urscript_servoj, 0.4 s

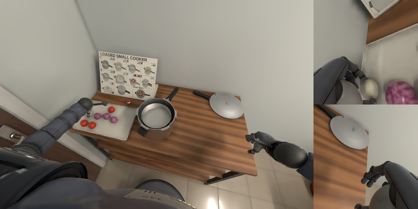R joints 42 78 -77 121 22 -56 83, 437 -361 132, -1 0 -100, 96 -27 -1, 42, tips 14 18 124, 24 75 126, 7 76 125, -10 40 66, -21 39 59. L joints 4 49 -15 78 7 -63 50, 446 591 24, -23 26 -94, -76 -66 0, 22, tips 15 -20 124, 15 -70 125, 7 -44 67, -10 -41 60, -21 -40 55. Torso joints 823. Base. Camera 122 20 727, 58 16 -80, 26 -96 0
servoj([0.7368, 1.3561, -1.3525, 2.1102, 0.3866, -0.9729, 1.4561]) # right
rq_move(142) # right
set_thumb([0.014, 0.018, 0.124]) # right
set_index([0.024, 0.075, 0.126]) # right
set_middle([0.007, 0.076, 0.125]) # right
set_ring([-0.010, 0.040, 0.066]) # right
set_little([-0.021, 0.039, 0.059]) # right
servoj([0.0702, 0.8465, -0.2546, 1.3624, 0.1247, -1.1038, 0.8812]) # left
rq_move(197) # left
set_thumb([0.015, -0.020, 0.124]) # left
set_index([0.015, -0.070, 0.125]) # left
set_middle([0.007, -0.044, 0.067]) # left
set_ring([-0.010, -0.041, 0.060]) # left
set_little([-0.021, -0.040, 0.055]) # left
set_torso([0.823])
set_base([0.000, 0.000, 0.0000])

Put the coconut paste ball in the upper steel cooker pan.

rq_move(143) # right
set_thumb([0.015, 0.018, 0.124]) # right
set_index([0.024, 0.075, 0.125]) # right
set_middle([0.007, 0.075, 0.125]) # right
servoj([0.0605, 0.8636, -0.2437, 1.3967, 0.1406, -1.1252, 0.8745]) # left
rq_move(235) # left
set_thumb([0.016, -0.032, 0.122]) # left
set_index([0.016, -0.059, 0.123]) # left
set_middle([0.007, -0.045, 0.063]) # left
set_ring([-0.010, -0.042, 0.057]) # left
set_little([-0.021, -0.041, 0.052]) # left
set_base([0.000, 0.000, 0.0004])
